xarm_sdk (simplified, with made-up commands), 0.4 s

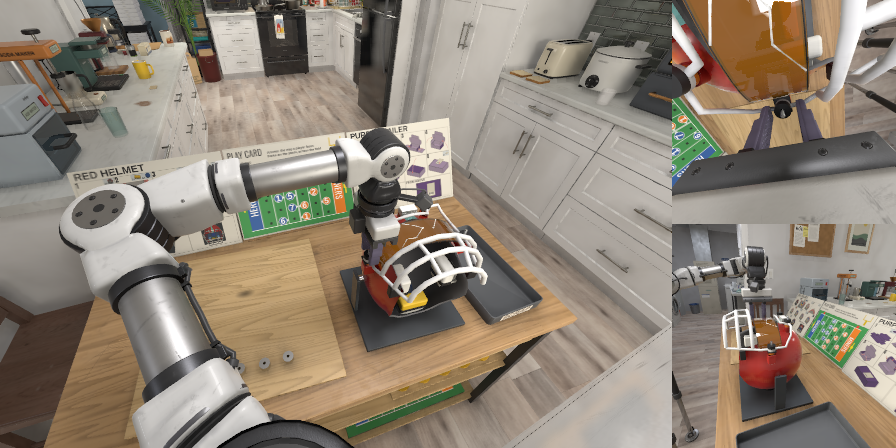R 567 -267 258, 1 0 -100, -99 17 0, 33. Base. Head -25 43. Camera 245 -35 701, 66 -31 -68, -43 -90 0
arm.set_servo_cartesian([567.3, -266.9, 257.9, -179.7, 0.2, -99.9])
arm.set_gripper_position(253)
base.move(0.0, 0.0, 0.0)
head.move(-25.4, 43.0)

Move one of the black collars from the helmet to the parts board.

arm.set_servo_cartesian([567.4, -266.2, 256.2, -179.7, 0.0, -99.8])
arm.set_gripper_position(0)
base.move(0.0, -0.1, 0.0)
head.move(-25.5, 43.0)
